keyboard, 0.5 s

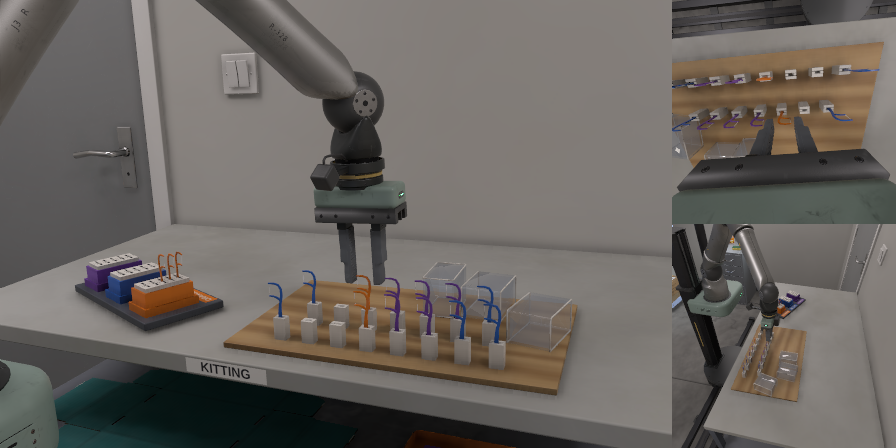R 26 274 859, 3 100 -1, -92 3 39, 29. Base. Camera 359, -1 23 97, 100 5 0

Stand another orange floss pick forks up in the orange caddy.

> f9
